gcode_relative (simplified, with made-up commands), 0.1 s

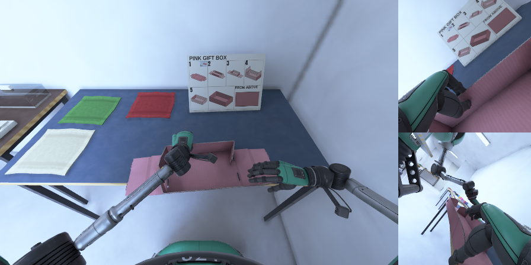R 326 -220 64, 7 66 -75, 7 74 67, 96, tips 15 -12 123, 21 106 124, 4 107 125, -13 107 121, -28 105 102. L 498 45 54, 34 1 -94, -94 2 -34, 0, tips 15 -36 124, 20 -50 125, 5 -50 123, -13 -48 121, -28 -49 109. Base. Head 0 44. Camera 110 0 575, 67 0 -74, 0 -100 0

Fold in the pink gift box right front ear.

T1 G91 G1 X-0.8 Y10.3 Z-2.1
